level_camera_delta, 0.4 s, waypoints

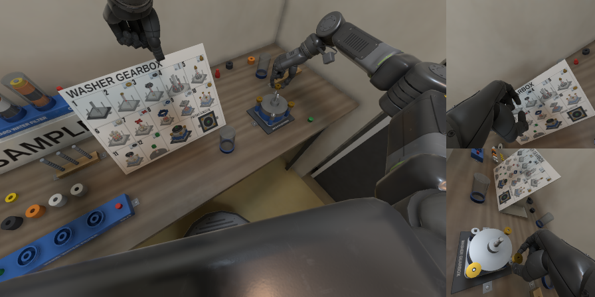R 221 454 547, -1 100 -1, -100 0 9, 10, tips 15 29 125, 16 65 126, 6 44 67, -10 41 60, -22 41 54. L -151 224 363, 1 100 0, 60 0 -80, 6, tips 17 -32 106, 18 -62 108, 6 -44 75, -10 -40 66, -22 -39 59. Base. Head -12 59. Camera 567, 0 87 49, 100 0 0

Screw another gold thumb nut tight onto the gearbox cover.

R501502501501500500490t501506499i501495498m500500500r500500500l501500500 L500500499500500500499t500500500i500500500m500500500r500500500l501500500 B500500500
